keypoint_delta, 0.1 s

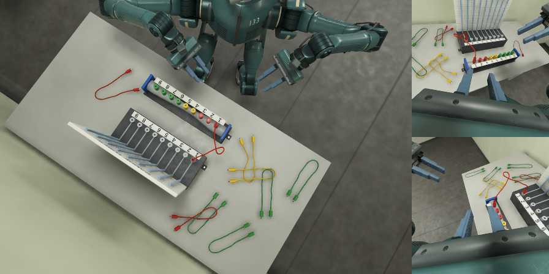R -20 857 336, 59 61 -53, -67 1 -74, 34. L 203 860 305, -70 62 -36, -46 -1 89, 34. Base. Camera 1187, 0 99 13, 100 0 0

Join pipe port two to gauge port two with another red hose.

R499500500500501499500501499 L499500500500500500500500500 B504487478
